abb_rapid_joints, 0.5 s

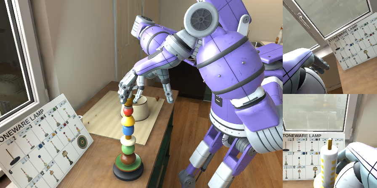R joints 128 18 -100 117 65 -101 163, 477 2 369, 41 29 -86, 57 -82 0, 48, tips 15 15 125, 23 77 125, 6 78 125, -10 43 56. L joints 94 47 -31 102 75 -105 17, 493 230 482, 0 0 -100, -91 42 0, 96, tips 15 12 123, 21 -106 124, 4 -106 125, -13 -107 122. Torso joints 492. Base. Camera 675 669 722, -31 -84 -44, -94 34 3
T_ROB_R: MoveAbsJ [127.6,17.7,-100.4,117.4,64.7,-100.6,162.5], vmax, fine, tool0;
T_ROB_R: g_MoveTo 47.7;
T_ROB_R: Set_thumb [14.6,14.7,124.5];
T_ROB_R: Set_index [23.3,77.2,125.4];
T_ROB_R: Set_middle [5.7,77.8,125.1];
T_ROB_R: Set_ring [-9.8,42.7,55.9];
T_ROB_L: MoveAbsJ [94.1,47.3,-30.8,102.3,74.9,-104.7,16.7], vmax, fine, tool0;
T_ROB_L: g_MoveTo 96.0;
T_ROB_L: Set_thumb [15.1,12.0,123.1];
T_ROB_L: Set_index [21.1,-105.7,124.2];
T_ROB_L: Set_middle [4.0,-106.2,125.3];
T_ROB_L: Set_ring [-12.5,-106.9,121.5];
Set_torso [492.3];
Set_base [0.0,0.0,0.0];

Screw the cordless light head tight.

T_ROB_R: MoveAbsJ [127.7,33.1,-101.5,124.7,56.5,-76.0,134.1], vmax, fine, tool0;
T_ROB_R: g_MoveTo 55.7;
T_ROB_R: Set_thumb [14.7,10.3,124.6];
T_ROB_R: Set_index [23.5,82.1,125.4];
T_ROB_R: Set_middle [5.6,82.5,125.3];
T_ROB_R: Set_ring [-9.8,41.6,55.9];
T_ROB_L: MoveAbsJ [94.5,47.2,-30.8,102.3,74.9,-104.9,16.8], vmax, fine, tool0;
Set_torso [491.5];
